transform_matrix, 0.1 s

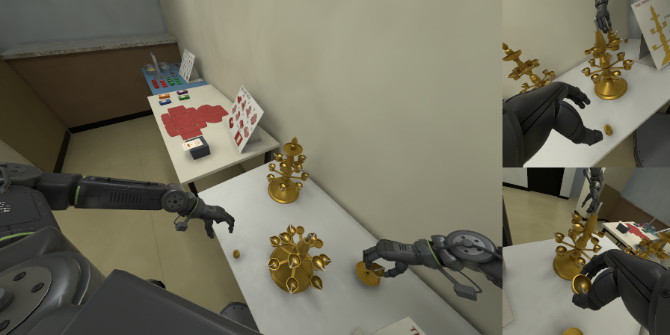R 363 -274 946, -25 8 -96, 25 97 2, 30, tips 13 15 104, 20 58 105, 5 58 105, -9 36 47, -18 35 43. L 323 198 933, -26 -22 -94, -64 77 0, 50, tips 13 -8 105, 20 -70 105, 5 -71 105, -8 -34 55, -18 -33 50. Base. Camera 129 25 1492, 66 22 -72, 32 -95 0
right matrix: -0.934 0.253 -0.251 0.363 0.240 0.967 0.083 -0.274 0.263 0.017 -0.965 0.946; gripper: 0.030; thumb: 0.013 0.015 0.104; index: 0.020 0.058 0.105; middle: 0.005 0.058 0.105; ring: -0.009 0.036 0.047; little: -0.018 0.035 0.043
left matrix: -0.720 -0.643 -0.262 0.323 -0.604 0.766 -0.220 0.198 0.342 -0.001 -0.940 0.933; gripper: 0.050; thumb: 0.013 -0.008 0.105; index: 0.020 -0.070 0.105; middle: 0.005 -0.071 0.105; ring: -0.008 -0.034 0.055; little: -0.018 -0.033 0.050
base: 0.000 0.000 0.000

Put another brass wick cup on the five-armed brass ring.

right matrix: -0.947 0.199 -0.254 0.379 0.189 0.980 0.062 -0.209 0.262 0.010 -0.965 0.977; gripper: 0.015; thumb: 0.013 0.026 0.103; index: 0.019 0.054 0.105; middle: 0.005 0.053 0.103; ring: -0.009 0.037 0.047; little: -0.018 0.034 0.044
left matrix: -0.720 -0.643 -0.262 0.323 -0.603 0.766 -0.222 0.198 0.343 -0.002 -0.939 0.933; little: -0.017 -0.033 0.050
